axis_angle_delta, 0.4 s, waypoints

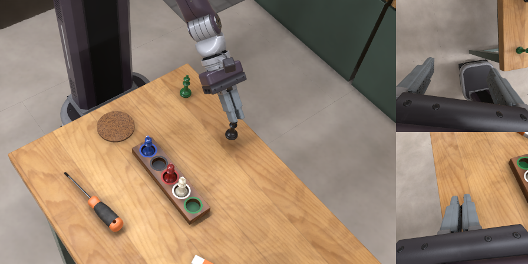R 584 -22 115, 71 -6 -70, -9 -100 -1, 9. L 400 278 224, 25 -19 -95, -30 -95 11, 94. Camera 1082 -602 1084, -43 40 -81, 60 79 7

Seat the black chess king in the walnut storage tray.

right position: -3.2 -16.0 1.7; rotation: -0.02 0.02 -1.00 17.5; gripper: 0.0
left position: 0.0 0.0 0.0; rotation: 0.88 -0.37 0.29 0.1
